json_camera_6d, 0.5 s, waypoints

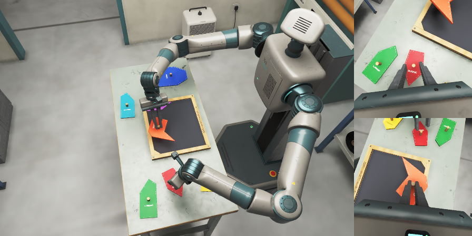R -93 38 1345, 11 81 57, -95 26 -18, 13. L -13 277 1231, -28 32 90, 65 -63 43, 44. Base. Camera 1231, 1 -56 -83
{"right": {"position": [-0.093, 0.038, 1.345], "rotation": [0.297, 0.522, -0.799, -0.948, 0.259, -0.183], "gripper": 0.013}, "left": {"position": [-0.013, 0.277, 1.231], "rotation": [-0.704, -0.709, 0.032, 0.650, -0.626, 0.430], "gripper": 0.044}, "base": [0.000, 0.000, 0.000]}

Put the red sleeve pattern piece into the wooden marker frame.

{"right": {"position": [-0.072, 0.094, 1.327], "rotation": [0.621, 0.371, -0.690, -0.746, 0.549, -0.376], "gripper": 0.000}, "left": {"position": [-0.013, 0.277, 1.231], "rotation": [-0.704, -0.709, 0.032, 0.650, -0.626, 0.430], "gripper": 0.044}, "base": [0.000, 0.000, 0.000]}
